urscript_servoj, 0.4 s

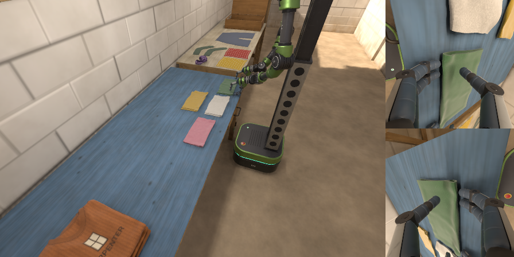R joints -62 -23 75 -94 -58 -55, 328 -101 834, 56 0 -83, -83 0 -56, 36, tips 0 -27 145, 12 26 146, -12 26 146. L joints -58 -25 76 -97 -56 -54, 327 119 834, 56 1 -83, 83 0 56, 36, tips 0 28 146, 12 -26 147, -12 -26 146. Torso joints 836. Base. Camera 77 1613 1725, 29 -69 -67, -93 -38 -2
servoj([-1.0776, -0.3996, 1.3108, -1.6428, -1.0137, -0.9601]) # right
rq_move(182) # right
set_thumb([0.000, -0.027, 0.145]) # right
set_index([0.012, 0.026, 0.146]) # right
set_middle([-0.012, 0.026, 0.146]) # right
servoj([-1.0185, -0.4307, 1.3270, -1.6845, -0.9727, -0.9435]) # left
rq_move(181) # left
set_thumb([0.000, 0.028, 0.146]) # left
set_index([0.012, -0.026, 0.147]) # left
set_middle([-0.012, -0.026, 0.146]) # left
set_torso([0.836])
set_base([0.000, 0.000, 0.0000])

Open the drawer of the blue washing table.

servoj([-1.1072, -0.4674, 1.4725, -1.5224, -1.0138, -1.0921]) # right
rq_move(181) # right
set_thumb([0.000, -0.028, 0.145]) # right
set_middle([-0.012, 0.027, 0.146]) # right
servoj([-1.0533, -0.4980, 1.4859, -1.5584, -0.9740, -1.0781]) # left
rq_move(180) # left
set_thumb([0.000, 0.027, 0.146]) # left
set_index([0.012, -0.027, 0.146]) # left
set_base([0.000, 0.000, -0.0001])
